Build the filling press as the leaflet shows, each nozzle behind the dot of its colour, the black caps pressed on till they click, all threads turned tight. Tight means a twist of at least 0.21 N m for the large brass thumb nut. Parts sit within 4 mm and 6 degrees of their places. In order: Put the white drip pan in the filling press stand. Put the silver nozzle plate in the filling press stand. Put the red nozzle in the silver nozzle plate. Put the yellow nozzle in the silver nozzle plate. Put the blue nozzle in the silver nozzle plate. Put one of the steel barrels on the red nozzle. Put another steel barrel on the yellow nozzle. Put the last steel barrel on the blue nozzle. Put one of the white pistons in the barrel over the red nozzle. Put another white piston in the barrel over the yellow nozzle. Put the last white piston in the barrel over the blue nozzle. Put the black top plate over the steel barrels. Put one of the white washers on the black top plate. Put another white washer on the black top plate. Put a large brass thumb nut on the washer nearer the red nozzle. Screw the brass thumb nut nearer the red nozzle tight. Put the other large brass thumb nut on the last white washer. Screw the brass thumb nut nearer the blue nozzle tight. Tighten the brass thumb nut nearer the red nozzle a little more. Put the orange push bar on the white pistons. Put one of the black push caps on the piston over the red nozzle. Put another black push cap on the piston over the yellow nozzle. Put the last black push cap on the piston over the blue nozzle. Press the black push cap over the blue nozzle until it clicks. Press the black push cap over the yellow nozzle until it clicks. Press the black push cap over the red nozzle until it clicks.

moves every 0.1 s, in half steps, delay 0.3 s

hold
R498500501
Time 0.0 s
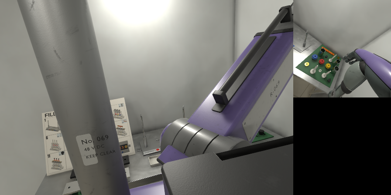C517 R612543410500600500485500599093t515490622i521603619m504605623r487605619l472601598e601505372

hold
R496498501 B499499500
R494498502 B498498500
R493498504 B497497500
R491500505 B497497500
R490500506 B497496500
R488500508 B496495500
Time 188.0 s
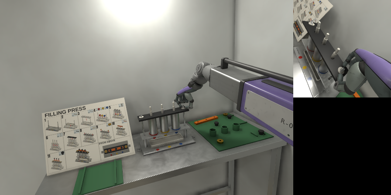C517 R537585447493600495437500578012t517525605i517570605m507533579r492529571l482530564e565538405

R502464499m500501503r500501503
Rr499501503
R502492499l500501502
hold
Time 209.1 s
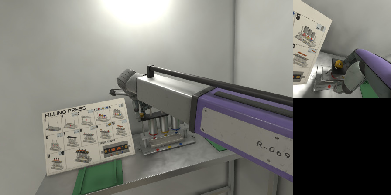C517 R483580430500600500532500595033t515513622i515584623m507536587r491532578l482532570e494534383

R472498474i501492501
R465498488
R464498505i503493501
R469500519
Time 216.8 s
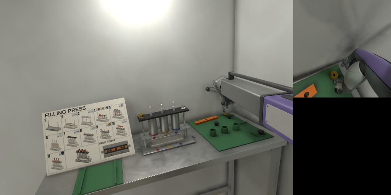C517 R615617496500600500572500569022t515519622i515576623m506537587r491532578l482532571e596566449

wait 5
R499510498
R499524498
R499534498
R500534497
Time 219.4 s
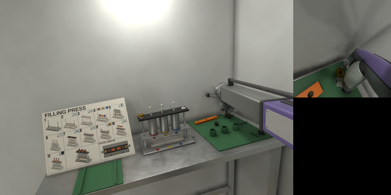C517 R615625496500600500572501569011t515524622i515565623m506536586r491531577l482532569e596573449

R472462480500486500500m500498496r500499496l501499496
R447450464500476500500m500499496r500499496l501499496
R427444452500468500500m500499496r500499496l501499496
R417440445500464500500m501499496r500499496
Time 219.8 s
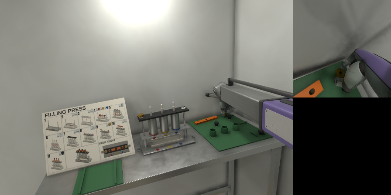C517 R614623495500600500570500571009t515524622i516563622m506534581r492530574l483531565e595572448

R415438444501462502500m501499496r500499496l501500497
R413440443500460503500i503483495m500499496r500499496
R413440443498460501500m500499496r500500496
R413438443498460501500r500500496l500501499
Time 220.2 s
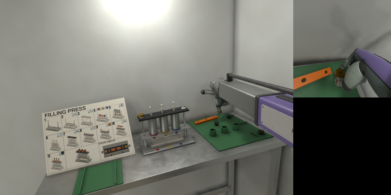C517 R597611484500600500551500586009t515524622i516562622m507532576r492529569l484530560e586560433

R415438444500460500500i503480494m500500497
R415440444500460500500
R413440443498460501500
R413440443498462501500m500501498r500500497
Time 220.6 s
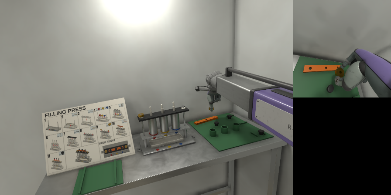C517 R583601475500600500530500595007t516526622i516565623m507531572r492529566l484530557e580553424

R413438443500462503500
R412438444500460503500
R415438444498460501500
R412438444498460501500
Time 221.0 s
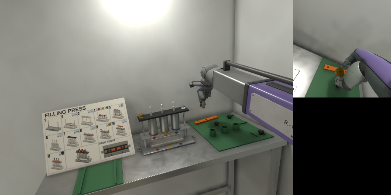C517 R563588463501600500501500600008t516526622i516564623m507532570r492528565l483531557e569541410

R416444446498462501500
R417448447498462501500
R432468456498468501500
R455494470498478501500
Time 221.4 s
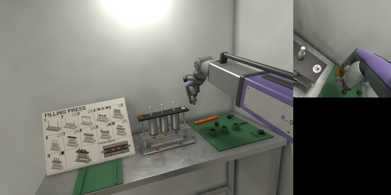C517 R547577453501600500475500597008t516526622i516564623m507533570r492528564l483531557e561532402

R478512484
R495510494498496501500
hold
hold
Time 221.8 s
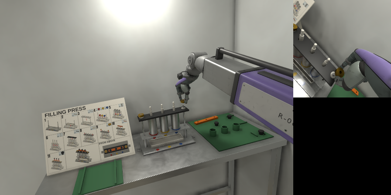C517 R537574447501600500461500592008t516526622i516564623m507533570r492528564l483531557e557529399

hold
R502498499
Rt503521492
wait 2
R503504500
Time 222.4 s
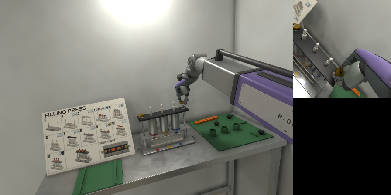C517 R536575446500600499460501592008t516526622i516564623m507533570r492528564l483531557e556530399

R504508502500500497500
R504512502499500496500
R503512500t500520494
R502514499
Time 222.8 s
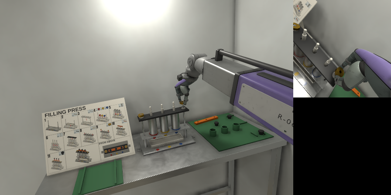C517 R536576447500600499460501592007t518527622i516565623m507533570r492528564l483531557e556531399

R502512499
R502508499
hold
hold
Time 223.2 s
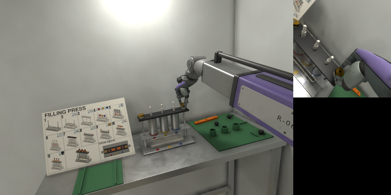C517 R537579447502600499460502592007t517526622i516565623m507533570r492528564l483531557e556533400

R503500497500528500500
R503500497500556500500
R503498497500572500500
R504498499500574500500
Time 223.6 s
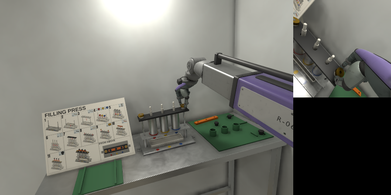C517 R537580447502600499460502592007t517526622i516564623m507533570r492528564l483531557e556534400

R504500499500576500500
R504500499502570499500
R503498497502548499500
hold
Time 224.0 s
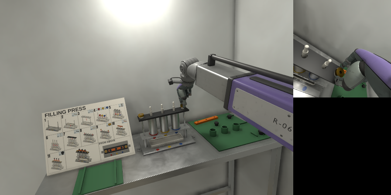C517 R537580447501600498500502600007t516526622i517565623m507533570r492528564l483531557e548534397

hold
hold
Rt501516495i501484496r500500499l500500501
Rt500505499i500495499l501500500
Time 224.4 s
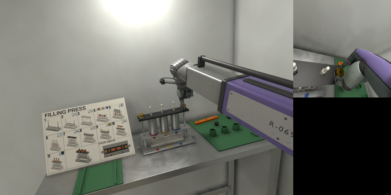C517 R537580447501600498533502594007t516526622i517564623m507533570r492528564l483531557e540534397

Rt500499500i501500500r499500500l501500500
Ri501500500r499500500l501500500
Rt500499500i501500500r499500500l500500501
Rt500499500i500501500r500500499
Rt500497500i500503500
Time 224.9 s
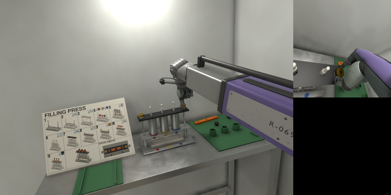C517 R537580447501600498533502595010t516525622i516566623m507533570r492528564l483531556e540534397

Rt499493499i499508500m500500504r500500503l500500503
Rt499491499i499512500m500501507r500501506l500500505
Rt499490500i499513500m499502512l500501510
Rm499502511r499502509l500501506
Rt500497500m499503509
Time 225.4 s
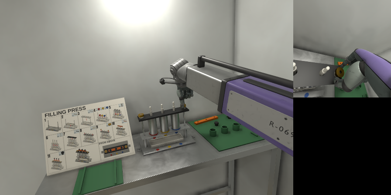C517 R537580447501600498533502595017t516520622i516571623m507533571r492528566l483530558e540534397

Rt500499500m500501505r499502504l500501502
R498498489503500500500m500501503r500501503l500501506
R494498478504500502500i499500500m500501502
R493498474504500502500
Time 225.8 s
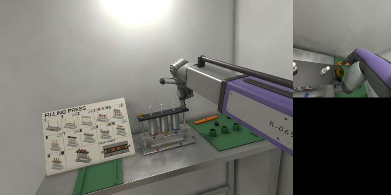C517 R537580447501600498533502595031t515513622i516582623m506535584r491530576l482531565e540534397

R497498479
R509498479
R517498477
R518498469
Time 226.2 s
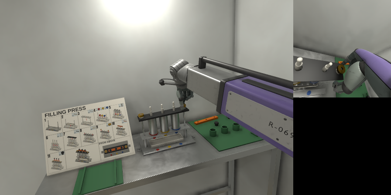C517 R536580443500600500533500595032t515512622i515583623m506536586r491531579l482532570e539534392

R508498464i500496500
R495498464
R482498468i501493501
R472498477i502492501
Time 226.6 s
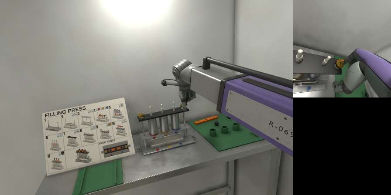C517 R538580438500600500533500595035t515512622i514587622m506536586r491531579l482532570e542535387

R467498489i503492501
R463498506i503493501
R469500519
R482500529i500502500
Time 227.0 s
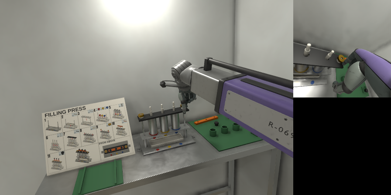C517 R535580433500600500534500594031t515512622i514580623m506536586r491531579l482532570e538535383

R496498532i499504500
R510498533i499507500
R523498530i499508499
R534498521i498510499
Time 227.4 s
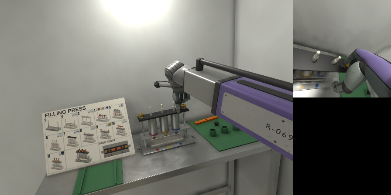C517 R530580437500600500533500595029t515512622i516576623m506536586r491531579l482532570e535534386

R539498508i497511499
R539498493
R530498479
R518498469i500497500
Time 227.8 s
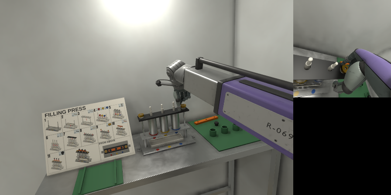C517 R534580443500600500532500595034t515512622i516585623m506536587r491531579l482532570e538534392

R508498464
R495498464i501495501
R484498469i501493501
R473498478i502491501
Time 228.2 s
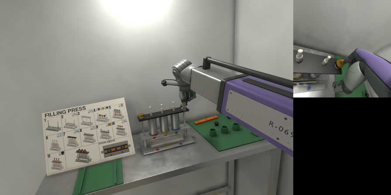C517 R538580438500600500533500595035t515512622i514588622m506536587r491531579l482532570e542535387

R465500488i503491501
R463500506i503493501
R469500519i503498500
R484498530i500502500
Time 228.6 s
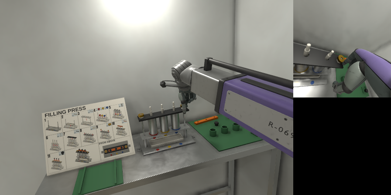C517 R536580434500600500533500594032t515512622i513582623m506536586r491531579l482532570e540535384

R496498532i499504500
R510498533i499507500
R522498528i498508499
R533498519i498510499
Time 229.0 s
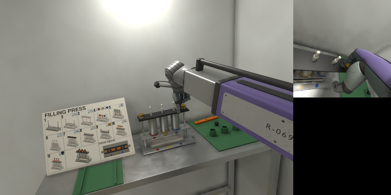C517 R530580438500600500533500595029t515512622i516576623m506536586r491531579l482532570e535535386

R538498507i497510499
R539498493
R533498480i498501499
R519498470i500497500
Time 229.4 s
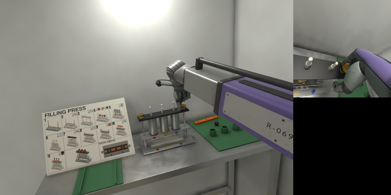C517 R533580443500600500532500595033t515512622i516584623m506536587r491531579l482532570e537534392

R507498465i501496500
R494498466i501496501
R482500468i501494501
R472500477i501492501
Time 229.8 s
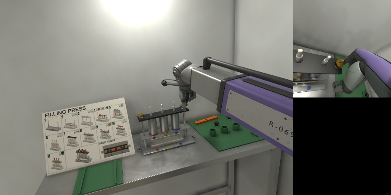C517 R538580438500600500533500595035t515512622i514587622m506536587r491531579l482532570e542535387

R465500488i503490501
R463500506i504491501
R462500520i503494501
R479500531i502499501
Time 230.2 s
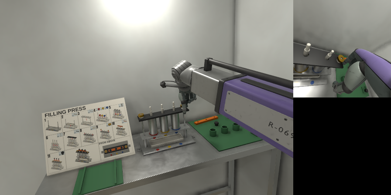C517 R536580434501600500534499594034t515512622i513586622m506536586r491531579l482532570e540535384

R495498534i501501500
R510498533i499504500
R522498528i499508500
R533500519i498511499
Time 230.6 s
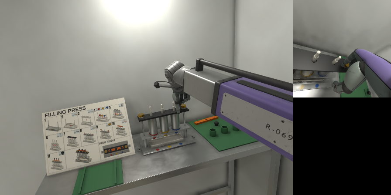C517 R530580437500600500533500594029t515512622i516576623m506536586r491531579l482532570e535535386

R539500508i497512499
R539498493i497507499
R533498480i497502499
R518498469i499498500
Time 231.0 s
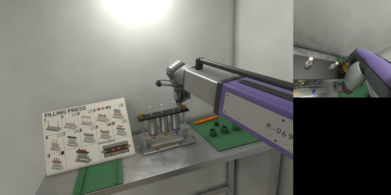C517 R533580443500600500532500595032t515512622i517583623m506536586r491531579l482532570e537535392

R508498464i500496500
R495498464
R484498469i501494501
R472498477i502493501
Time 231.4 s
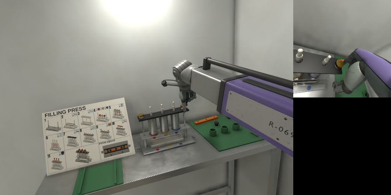C517 R538580439500600500532500595035t515512622i514587622m506536587r491531579l482532570e541535389

R467498489i503492501
R463498506i503493501
R467500520i503497501
R482500529i501500500
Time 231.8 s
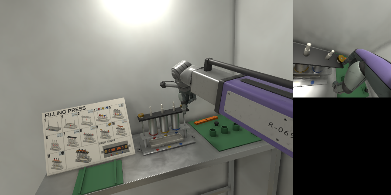C517 R535580433500600500534500594032t515512622i513581623m506536586r491531579l482532570e538535383

R496498532i500502500
R510498533i499506500
R521498530i499507500
R533498519i498509499
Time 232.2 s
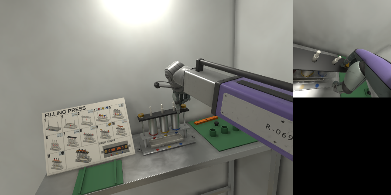C517 R530580438500600500533500595029t515512622i516576623m506536586r491531579l482532570e534535388

R539498508i497510499
R539498493i497507499
R531498481
R517498483i500498500
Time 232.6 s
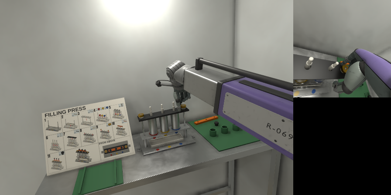C517 R533581443500600500532500595032t515512622i517583623m506536586r491531579l482532570e536535392

Ri500496500
Ri500495500
R503498497i500495500
R503498497
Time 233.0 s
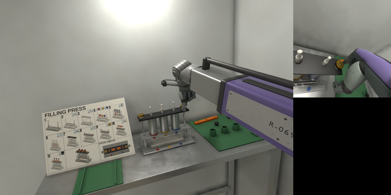C517 R538581440500600500532500595034t515512622i515586623m506536587r491531579l482532570e541535390

R502498490i501496501
R502498477i501496501
R498498467
R488498465i501493501
R476500473i501492501
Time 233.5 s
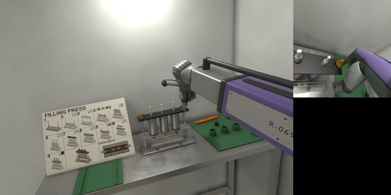C517 R538581440500600500533500595033t515512622i515585623m506536586r491531579l482532570e542535388

R467500481i502493501
R466500498
R468498512
R480498523i500503500
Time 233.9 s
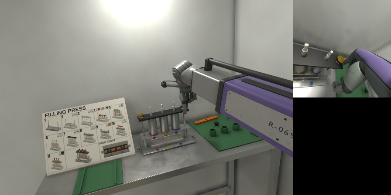C517 R537580435500600500533500594032t515512622i513582623m506536586r491531579l482532570e540535384

R491498529i499504500
R505498533i499506499
R518498532i499508499
R528498526i498510499
